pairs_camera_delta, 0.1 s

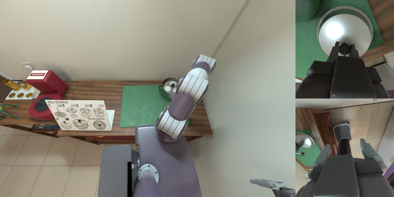R 403 350 361, 0 49 87, 9 87 -49, 94. L 252 99 917, 0 49 87, 67 64 -36, 35. Base. Head 85 60. Camera 921, 0 -49 -87

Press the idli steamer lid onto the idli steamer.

R: position x=+0 y=+0 z=+0 rotation rx=+0.1 ry=+0.0 rz=+0.0 | L: position x=+0 y=+0 z=+0 grip=-35 | base forward=+0 left=+0 turn_left=+0.0
